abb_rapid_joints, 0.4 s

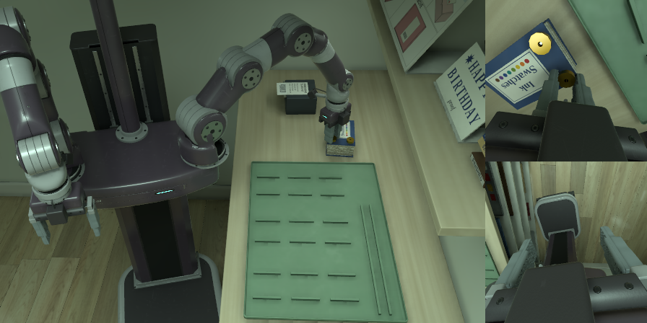R joints -14 -12 22 113 0 56 14, 326 -124 309, 0 0 -100, 0 -100 0, 94. L joints 112 49 14 82 0 35 -83, -113 616 73, 0 0 -100, 49 -87 0, 23. Torso joints 726. Base. Camera 1040 132 1122, -72 12 -69, 18 98 -3
T_ROB_R: MoveAbsJ [-13.7,-11.8,22.4,113.5,0.0,56.0,13.6], vmax, fine, tool0;
T_ROB_R: g_MoveTo 94.0;
T_ROB_L: MoveAbsJ [112.0,48.7,13.6,82.4,-0.1,35.2,-82.6], vmax, fine, tool0;
T_ROB_L: g_MoveTo 23.4;
Set_torso [726.4];
Set_base [0.0,0.0,0.0];

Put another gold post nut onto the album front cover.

T_ROB_R: MoveAbsJ [-13.8,-11.8,22.3,113.5,0.0,56.1,13.8], vmax, fine, tool0;
T_ROB_L: MoveAbsJ [111.9,49.3,14.0,81.2,0.0,35.5,-130.2], vmax, fine, tool0;
T_ROB_L: g_MoveTo 13.2;
Set_base [-0.2,0.0,0.0];
